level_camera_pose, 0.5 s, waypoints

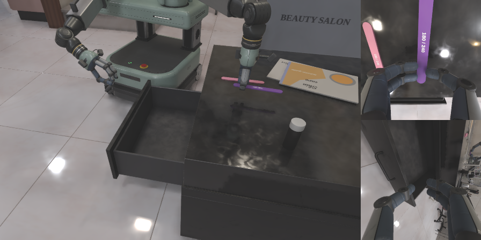R -282 533 896, 74 59 -33, 54 -81 -24, 23, tips 0 -21 146, 12 20 147, -12 20 147. L 222 464 744, 0 100 0, -26 0 -97, 13, tips 0 17 129, 12 -13 130, -12 -13 130. Camera 944, 1 64 77, 100 -1 0
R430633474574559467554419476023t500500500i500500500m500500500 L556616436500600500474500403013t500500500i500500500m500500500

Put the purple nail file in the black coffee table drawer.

R430633474574559467554419476005t500510500i500491500m500491500 L524614437500600500444500417000t500497499i500502499m500502499
